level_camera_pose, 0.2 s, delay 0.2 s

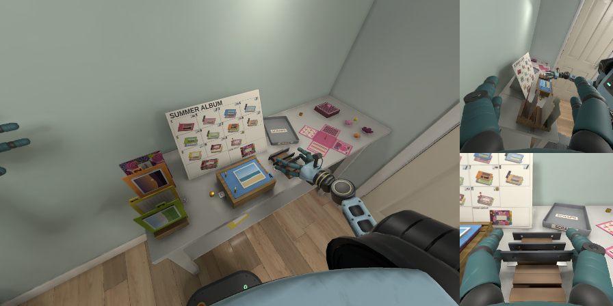R 252 531 436, -46 26 85, 88 0 48, 97, tips 19 -59 133, 19 54 134, -19 66 131, -19 -65 131. L -428 228 214, 83 15 53, 55 -26 -79, 112, tips 19 66 131, 19 -66 131, -19 -66 131, -19 66 131. Base. Head -20 49. Camera 591, 0 75 66, 100 0 0
R563633359454526585588500548097t500500500i500500500m500500500r500500500 L393557304583515553555474421112t500500500i500500500m500500500r500500500 B500500500 E500500

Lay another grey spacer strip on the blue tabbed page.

R556622359448541575578487561097t500499500m500491503r500509503 L393557303583515553555474421112
